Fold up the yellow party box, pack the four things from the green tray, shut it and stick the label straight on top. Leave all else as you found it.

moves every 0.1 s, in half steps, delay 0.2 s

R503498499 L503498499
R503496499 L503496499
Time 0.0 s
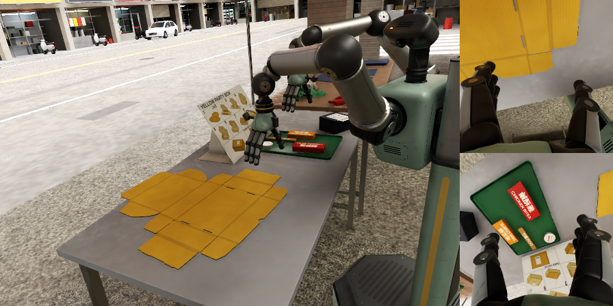C523 R564594592501600501425501434126t500425645i523574647m500574647r477574647e642521595 L521610506501600500575500566126t500576645i523426647m500426647r477426647e561527443

R504490500e498494499 L503490499e497492501
R504482500e497484501 L503480499e496482503
R504474500e497474501 L504472500e496474503
R503466499e496468498 L504466500e496466503
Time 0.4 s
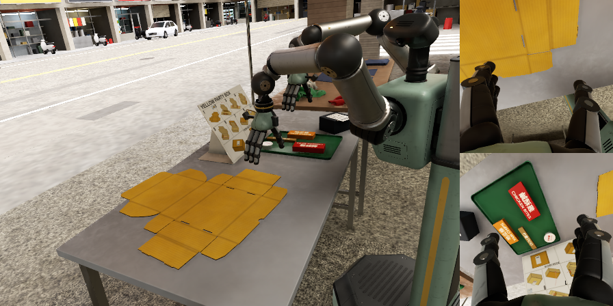C523 R564593592501600501425501434126t500425645i523574647m500574647r477574647e642520595 L521609506501600500575500566126t500576645i523426647m500426647r477426647e562527443

R503458499e496462498 L502458501e496460503
R503452499e496458495 L502450501e500454504
R502444501e498456490 L503444499e503452504
R504448502e497456492 L503448499e503454504
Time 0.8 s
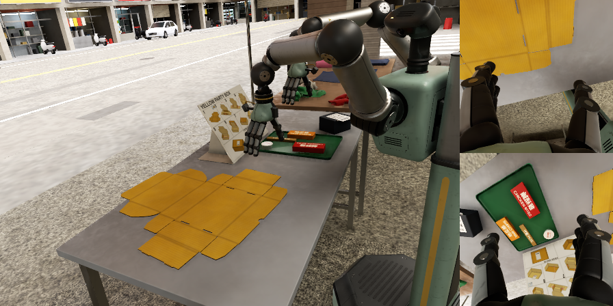C523 R564585592501600501425501434126t500425645i523574647m500574647r477574647e642513595 L521601506501600500575500566126t500576645i523426647m500426647r477426647e561519443

R504454500e497460496 L504454500e499458502
R503458499e496460498 L504458500e496460503
R503458499e496460498 L503458499e497460501
R503458499e496460498 L503456499e496458503
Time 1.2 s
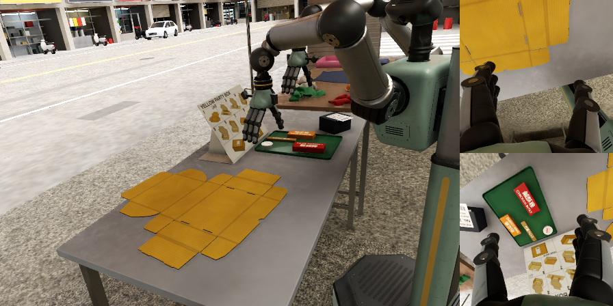C523 R564574592501600501425501434126t500425645i523574647m500574647r477574647e642503594 L521590506501600500575500566126t500576645i523426647m500426647r477426647e562509443

R504456500e496460498 L503454499e496458503
R504456500e496460498 L504456500e496458503
R504460500e497462501 L504460502e496460503
R503458499e496462498 L502458501e496460503
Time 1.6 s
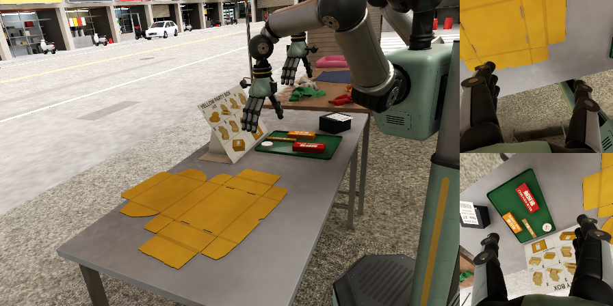C523 R564565592501600501425501434126t500425645i523574647m500574647r477574647e642494594 L521581506501600500575500566126t500576645i523426647m500426647r477426647e562500443

R503458499e496460498 L503458499e497460501
R503456499e497458496 L503456499e499458502
R504456500e496460498 L504456500e499458502
R504460500e496462500 L504460500e496460503
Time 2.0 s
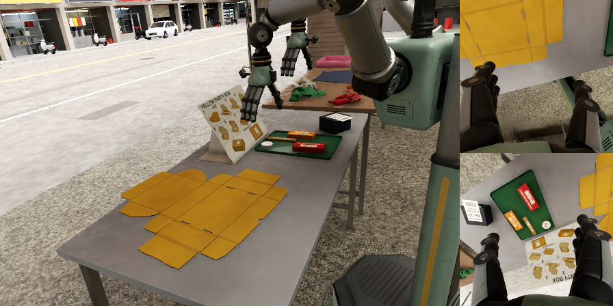C523 R564556592501600501425501434126t500425645i523574647m500574647r477574647e642485594 L521572506501600500575500566126t500576645i523426647m500426647r477426647e562491443

R504458500e496462500 L504458500e496460503
R503456499e497460496 L503454499e498458504
R503458499e496460498 L503458499e497460501
R504456500e496460498 L503456499e496458503
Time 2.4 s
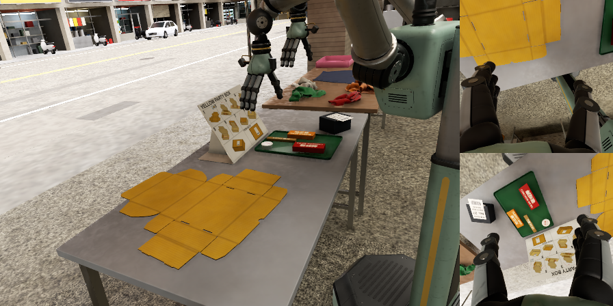C523 R564547592501600501425501434126t500425645i523574647m500574647r477574647e642476594 L521563506501600500575500566126t500576645i523426647m500426647r477426647e562482443

R504456500e496460498 L504456500e498458504
R504458500e496460498 L504456500e498458504
R504458500e496460498 L504458500e496460503
R503458499e496460498 L503458499e496458503
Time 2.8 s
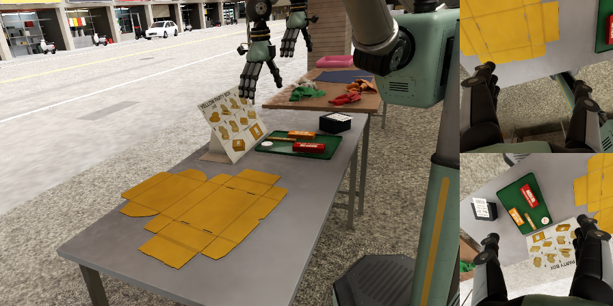C523 R564538592501600501425501434126t500425645i523574647m500574647r477574647e642467594 L521554506501600500575500566126t500576645i523426647m500426647r477426647e562473443

R503458499e496460498 L503456499e496458503
R504458500e496460498 L503456499e496458503
R504458500e496462500 L504458500e496460503
R504462500e496462503 L504462500e495462502
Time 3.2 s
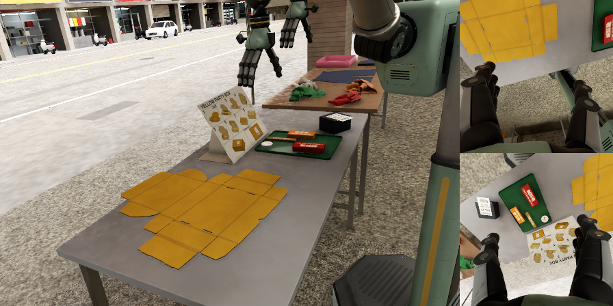C523 R564529592501600501425501434126t500425645i523574647m500574647r477574647e642457594 L521545506501600500575500566126t500576645i523426647m500426647r477426647e562464443

R504470500e495466504 L504468500e491464500
R504478500e496476503 L503478499e493474501
R503488499e496490500 L503488499e496488503
hold
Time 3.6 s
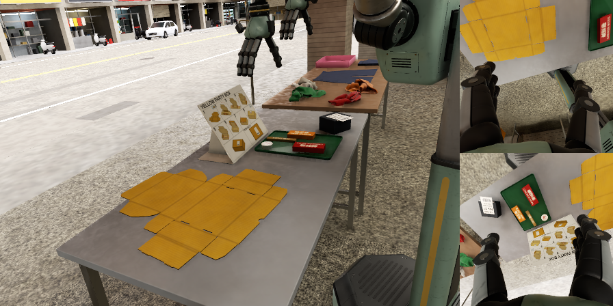C523 R564522592501600501425501434126t500425645i523574647m500574647r477574647e642449595 L521538506501600500575500566126t500576645i523426647m500426647r477426647e562456443

hold
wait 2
L504496500 B500501500
B499505502
B498512506
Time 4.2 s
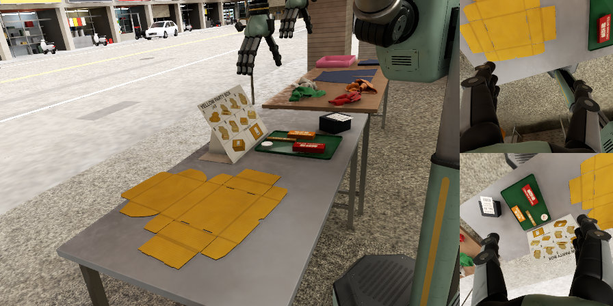C523 R564521592501600501425501434126t500425645i523574647m500574647r477574647e642447595 L521537506501600500575500566126t500576645i523426647m500426647r477426647e561454443

B497519510
B495526513
B494533515
B493539518
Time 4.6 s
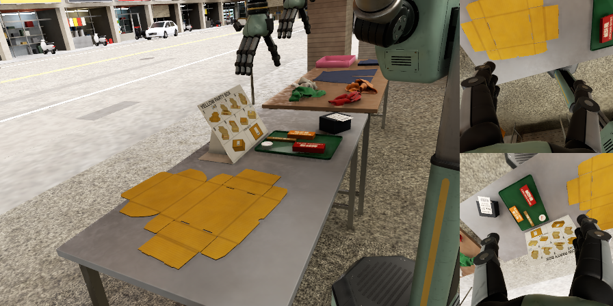C523 R561521588500600500426500433126t500425645i523574647m500574647r477574647e638447591 L519537501500600499574500567126t500576645i523426647m500426647r477426647e560454438

B492544521
B491548524
B490552525
B489555527
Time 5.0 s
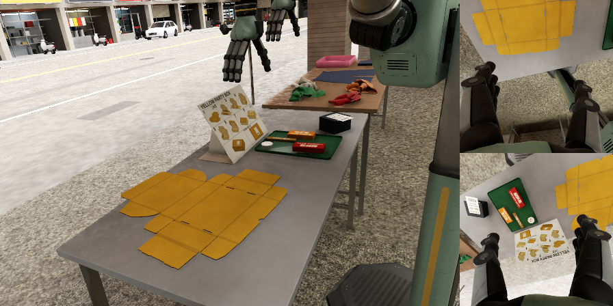C523 R546521569501600501430501429126t500425645i523574647m500574647r477574647e624447577 L510537480501600500571500571126t500576645i523426647m500426647r477426647e554454419

B489558528
B489559529
B489560529
B488560529
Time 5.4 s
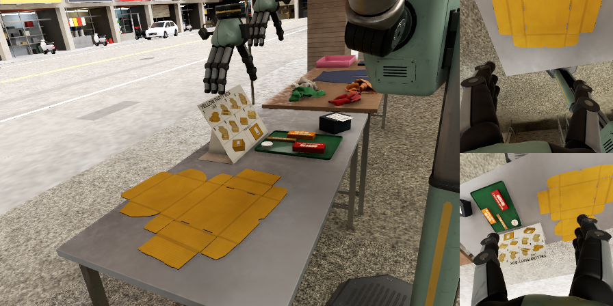C523 R528521540501600501436501423126t500425645i523574647m500574647r477574647e605447554 L499537449501600500565500576126t500576645i523426647m500426647r477426647e548454392

B489559529
B489557528
B490553526
B490551525
